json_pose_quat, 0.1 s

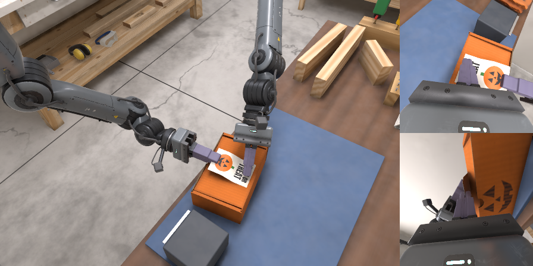R 305 67 904, 91 40 -9, -8 -3 -100, 0. L 392 103 905, 43 -60 -67, -81 -58 0, 0. Base. Camera 652 -239 1596, -50 38 -78, 65 75 -5
{"right": {"position": [0.305, 0.067, 0.904], "rotation": [0.566, -0.616, 0.404, -0.371], "gripper": 0.000}, "left": {"position": [0.392, 0.103, 0.905], "rotation": [0.187, 0.812, -0.419, 0.360], "gripper": 0.000}, "base": [0.000, 0.000, 0.000]}

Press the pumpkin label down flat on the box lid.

{"right": {"gripper": 0.009}, "left": {"position": [0.392, 0.104, 0.900], "rotation": [0.185, 0.813, -0.419, 0.360]}}
